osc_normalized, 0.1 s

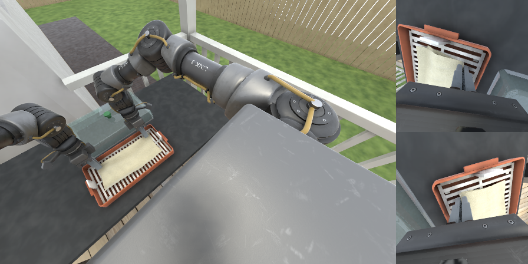R 532 -125 39, -29 2 -96, -95 7 29, 3. L 551 113 38, -29 2 -96, 95 -7 -29, 3. Base. Camera 97 -51 614, 36 -39 -84, -73 -68 0

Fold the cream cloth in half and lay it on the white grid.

[0.002, 0.002, -0.001, 0.000, 0.000, 0.000, 0.91, 0.000, 0.000, 0.002, 0.000, 0.000, 0.000, 0.92, 0.000, 0.000, 0.000]
